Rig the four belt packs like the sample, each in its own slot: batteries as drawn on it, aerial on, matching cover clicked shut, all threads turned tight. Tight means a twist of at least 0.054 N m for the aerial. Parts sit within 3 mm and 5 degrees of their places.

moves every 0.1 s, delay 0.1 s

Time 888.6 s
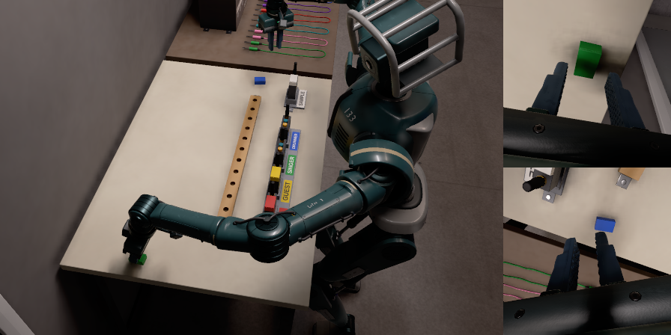C549 R525739601500600500409500458019e596700618 L429776415475597507473500404042e513710386

L498510501
L496519502
L495523503
L496521503500500500460
L497513501500499500460
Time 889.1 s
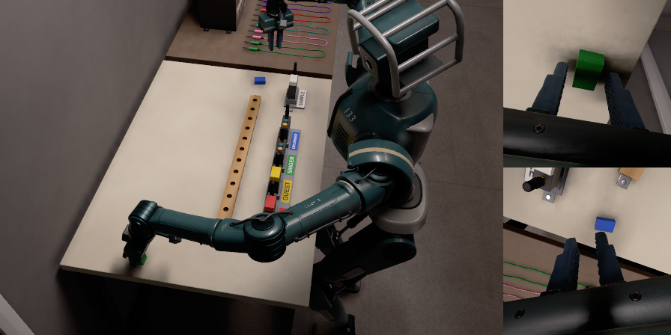C549 R524739601500600500409500458019e596700618 L428784416475597507473500404037e511714389

L499505500500500500462
L500501501500500500500
hold
L500501500
hold
L500500500
L502493502500501500500
L506484506499503500500
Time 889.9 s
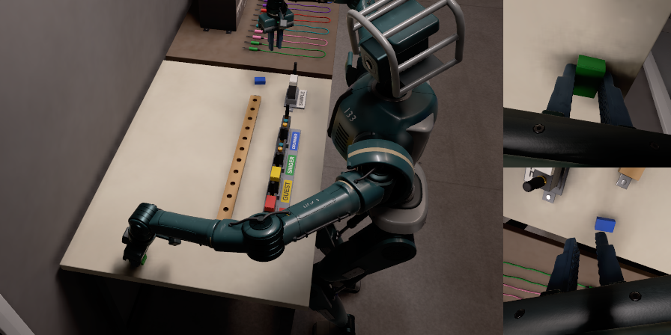C549 R525739601500600500409500458019e596700618 L428785416475597507473500404025e510714389

L518478518499509500500
L532478530498516500500
L541482538498520500500
L545486542498521499500e510485489
L546488543498522499500e506487494
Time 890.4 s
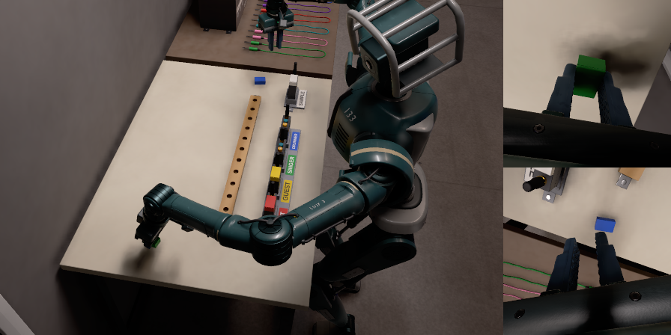C549 R525739601500600500409500458019e596700618 L439776427476597509455498411025e515708383

L546488543497522500500
L546488543497522500500
L546489543498522500500
L545489543498522500500
L545488543498522500500
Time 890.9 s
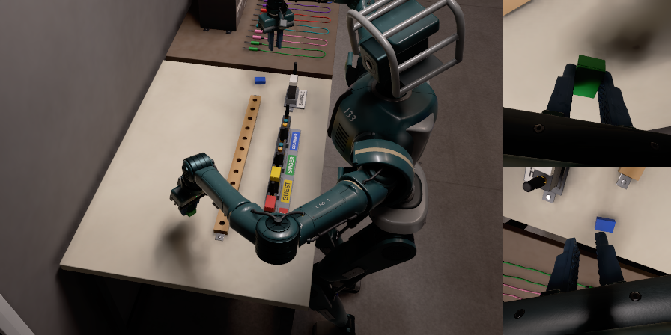C549 R525739601500600500409500458019e596700618 L465769451481597514422493438025e516703382

L545488543498523501500e491488516
L546489543498523501500
L546488543498522501500
L546488543498522501500
L545488543499522501500
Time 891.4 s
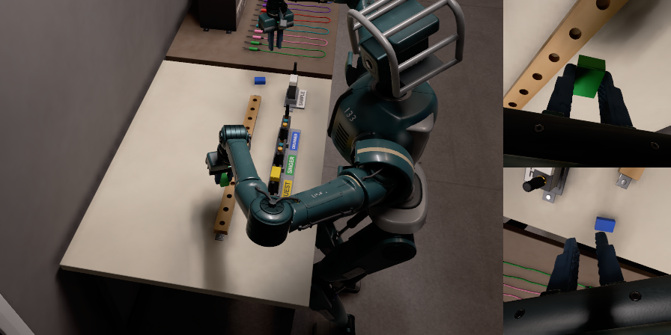C549 R525739601500600500409500458019e596700618 L489762474485597517404490474025e511697393

L545488542499522501500e488485535
L544489541499521502500
L542490539499520502500
L533492530500515501500
L522494520500510500500
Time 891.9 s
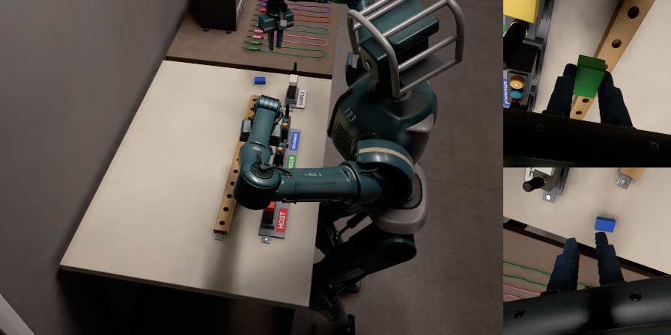C549 R525739601500600500409500458019e596700618 L512757495489597519402486512025e505690412

L510497510500505500500
L503499503500502500500
hold
hold
hold
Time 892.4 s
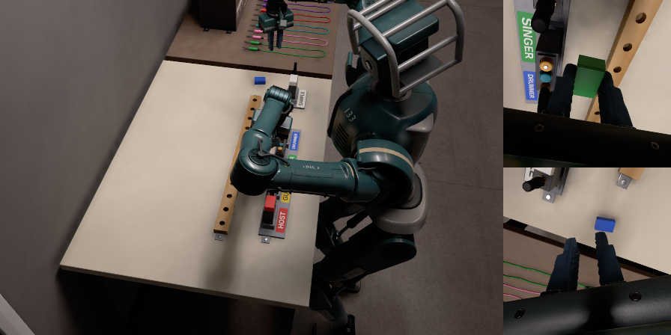C549 R525739601500600500409500458019e596700618 L516755498490597520403486518025e505690415

L508501502
L516501504
L524502506
L527504507
L521508505
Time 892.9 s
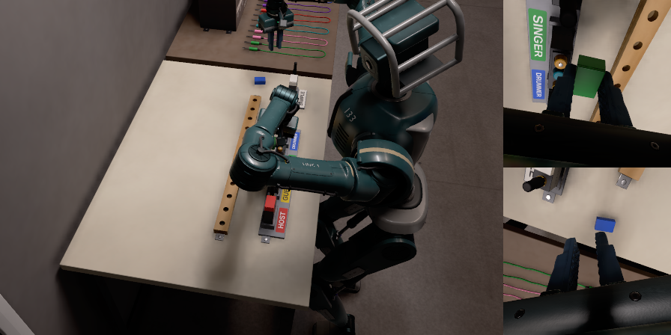C549 R525739601500600500409500458019e596700618 L523756500490597520403486518025e504688420

L513511503
L507511502
L505508503
L503505502
L500504500
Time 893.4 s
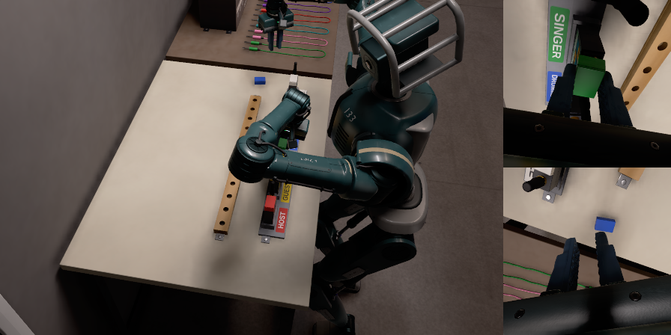C549 R525739601500600500409500458019e596700618 L529761502490597520403486518025e503690424

L496503497
L494501495
L495500496501500497500
L496501497502500494500
L497502499502500493500
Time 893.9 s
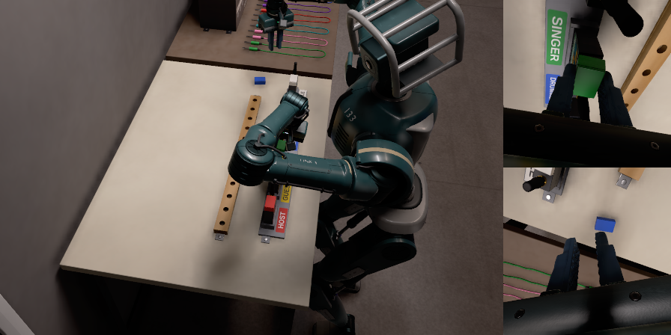C549 R525739602500600500409500458019e596700618 L527761500493597522402489518025e503692420

L498502499502500493500e500506490
L499503499502500494500
L499503499502500494500
L501503501
L503503502
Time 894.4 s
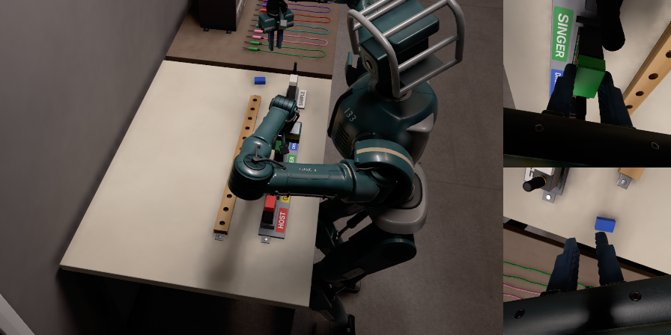C549 R525739601500600500409500458019e596700618 L527762500505596526402500518025e503696415

L503503502
hold
hold
L500504499
L500507499
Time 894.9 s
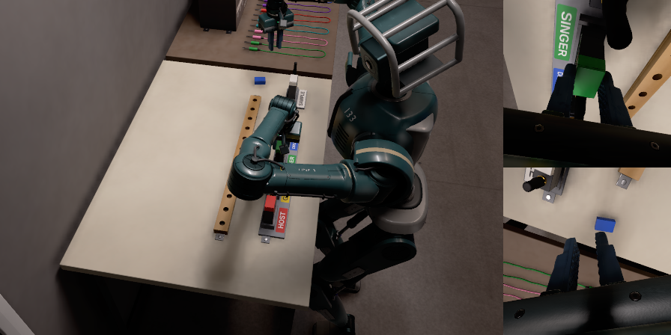C549 R525739601500600500409500458019e596700618 L527762501505596526402500518025e503696416

L501509499
L501510499
L500512499
L500513499
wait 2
R497507502500494500523 L500507499
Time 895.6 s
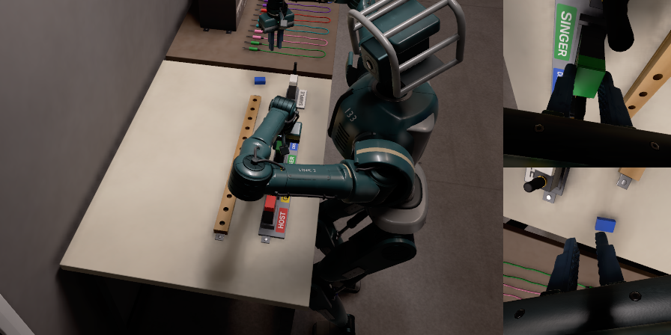C549 R525739601500600500409500458019e596700618 L527763501504596527402500518025e503696416

R494515504500486500500 L500502499500500500510
R490528507500474500500 L500501499
R486539509499463500500 L500499499
R484547511499457500500e488510501 L501489500
R484550513500454500500e487512501 L500478498500501500500
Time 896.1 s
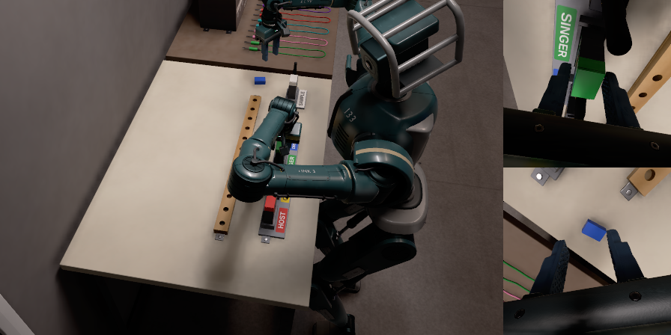C549 R519755605501600499440500420042e593703619 L527761501505596527402500518035e503696415

R485549512500455501500 L495465487499504500500
R485545511500458501500 L489458472498507501500
R489534508500468501500 L484463456497511501500
R493522505500479501500 L481474446495515501500
R496510502500490501500 L478484440495516501500e523507450
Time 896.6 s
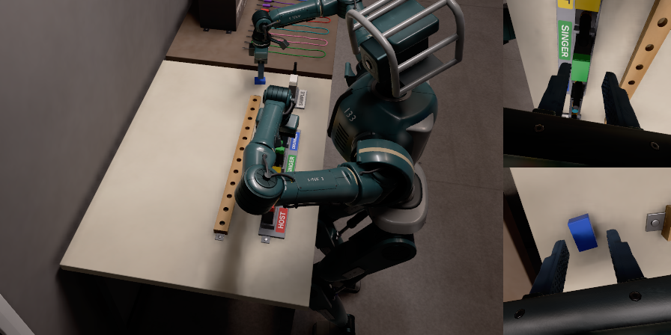C549 R513774610501600500497500400042e587706618 L522745488507597523405499530035e508691403

R498503501 L477490438495517502500e526510451
L476495436495517502500e528514454
R500500500500500500500 L476497436495517503500e530515458
R500500500 L476499436495517503500e531514463
L475500436495517503500e531513468
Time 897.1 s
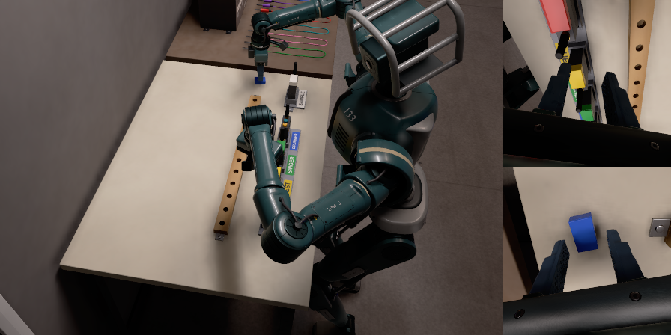C549 R512776610500600500503500400042e586706618 L510740456508599514418499557035e521697378

L475501436495517503500
L475500436495517504500
L475500436495517504500
L474500437495517504500
L475500438496517504500
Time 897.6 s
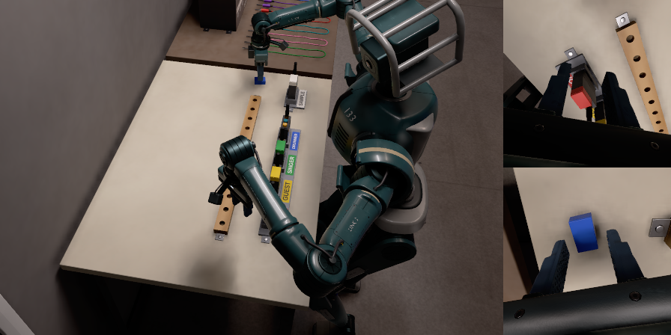C549 R512776610500600500503500400042e586706618 L496740420505600504441499581035e539705362

L476500440496516504500
L481500453497512504500
L487501468498508503500
L493501484498504501500
hold
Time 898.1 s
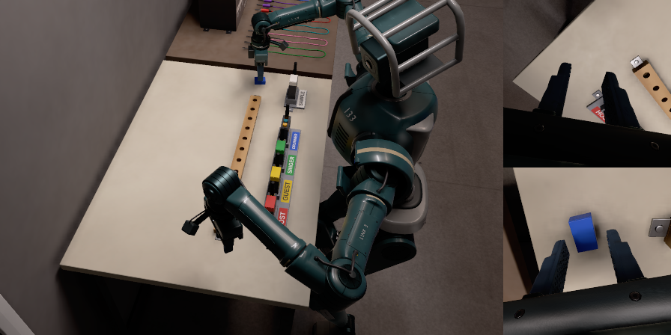C549 R512776610500600500503500400042e586706618 L488740400500600501457499590035e546708358

hold
hold
R500509502
R500518503
R501521503
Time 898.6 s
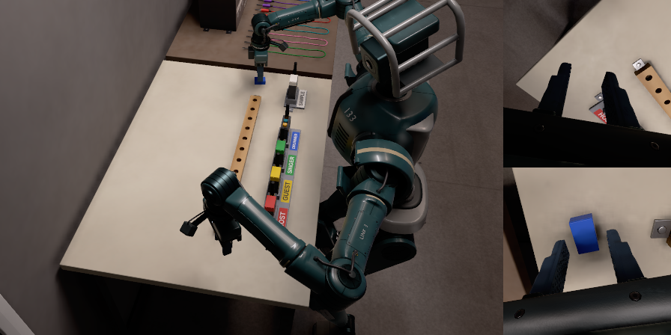C549 R512779611500600500503500400042e585707618 L488740400500600500458500591035e546708358

R501518501500500500460
R500512500500500500460
R500506500500500500461
hold
hold
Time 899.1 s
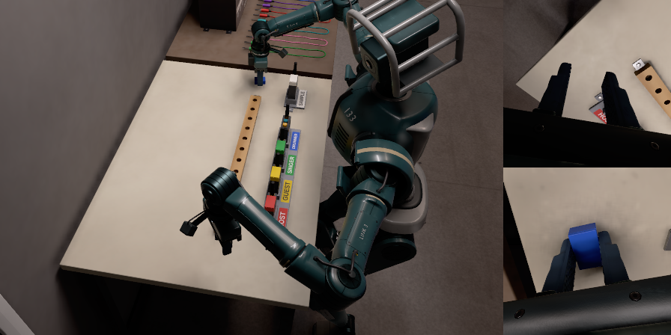C549 R512784611500600500503500400025e584708618 L488740400500600500458500591035e546708358

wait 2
R500492500
R500480499
R501462496500499500500
R502449490500496500500
R504445481501491499500
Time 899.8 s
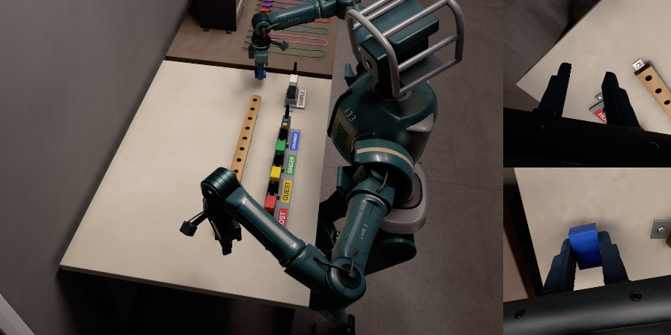C549 R513770610500600500505500400025e587706619 L488740400500600500458500591035e546708358

R507447471502486499500
R510453462502482499500
R511459456502479499500
R512466451502476499500
R512471447502475499500
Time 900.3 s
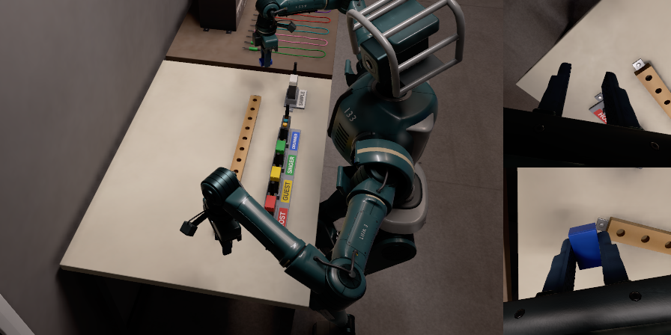C549 R517748593500600504533504406025e587702618 L488740400500600500458500591035e546708358

R513475445503474499500
R513478444503474500500e480477490
R514481442503473500500e477474487
R514485441502472500500e473475484
R513490440502472500500e469475480
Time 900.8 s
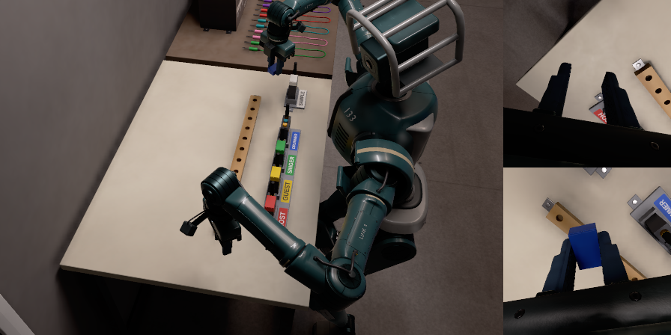C549 R525736560496599510576509436025e575689612 L488740400500600500458500591035e546708358

R513496440502472501500e467475476
R513508441502473501500e464479473
R512520445501474501500e462486471
R509536456500480501500e463497474
R506545469499486501500e467507479
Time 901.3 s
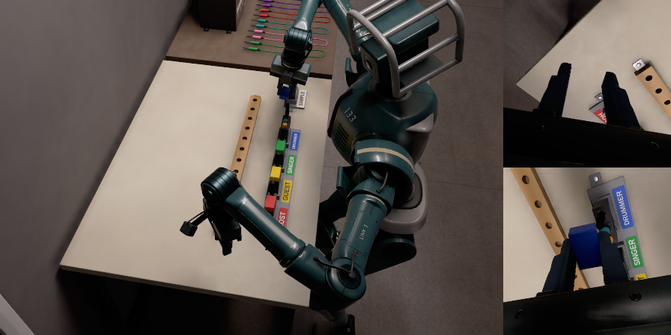C549 R531742532489599512596513476025e556680598 L488740399500600500458500591035e546708358

R504541483499492501500 L500500500
R501529493
R500515498
R500506499
hold
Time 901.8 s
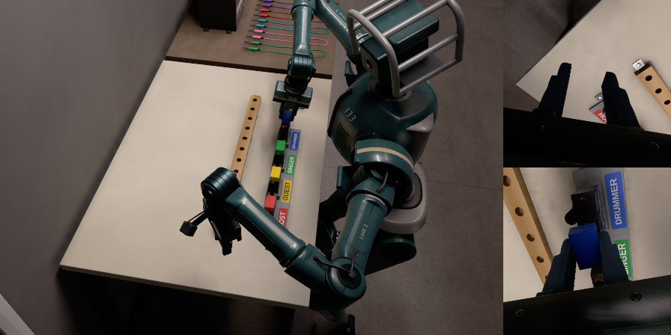C549 R531755528487599510598514483025e549684595 L488740400500600500458500591035e546708358

hold
hold
R499503501
R498507501
R498510501
R499509500
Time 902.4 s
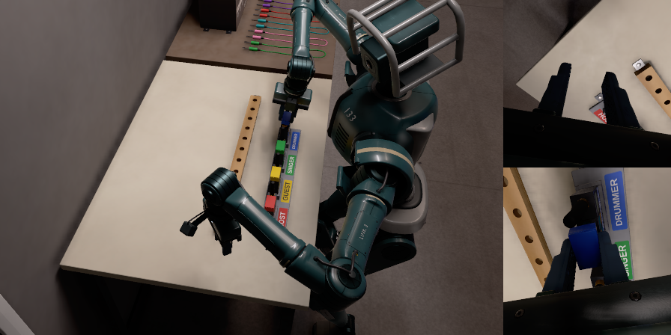C549 R531757528488599510598514483025e548685595 L488740399500600500458500591035e546708358

R501508498
R502507497
R502506498
R500504499
R498502503
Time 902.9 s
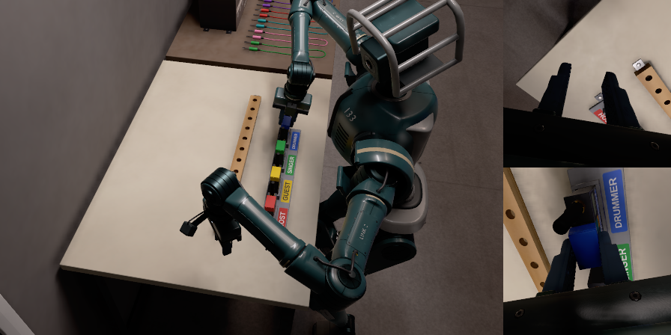C549 R532761527487599510597514483025e546687594 L488740399500600500458500591035e546708358

R496501506500499499500
R496501506498500497500
R497501503496500495500
R498501502495500495500
R499502501495500494500
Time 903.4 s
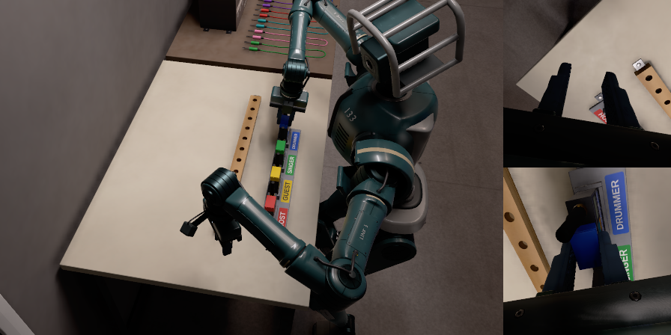C549 R530761529493600505598507483025e549690598 L488740399500600500458500591035e546708358

R500502501496500494500
R500503500497500495500
R501503499498500497500
R502503498
R502503498
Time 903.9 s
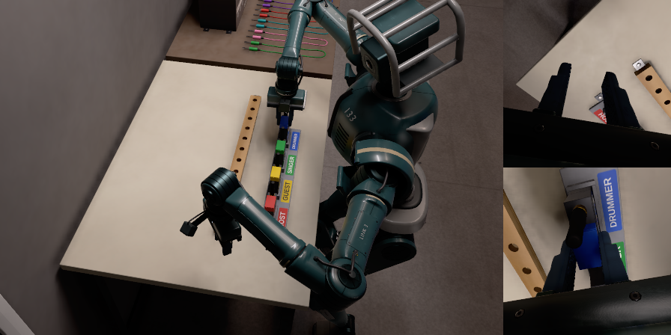C549 R531762529501600500599499483025e550692600 L488740400500600500458500591035e546708358

hold
R500502499
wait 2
R500505499
R500507499
R500509499e498501499
R500511499
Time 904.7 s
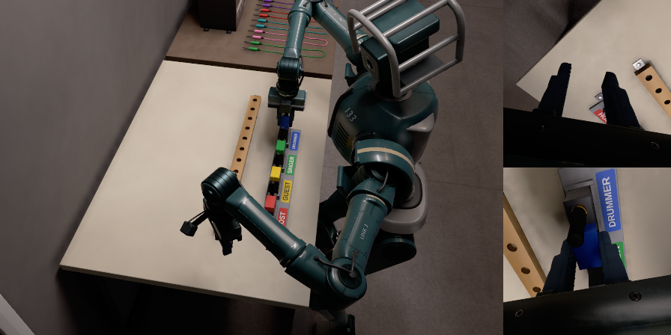C549 R531762528500600500598500483025e550692599 L488740399500600500458500591035e546708358

R500513499
R500514499
hold
hold
R499508500
R500503500500500500510
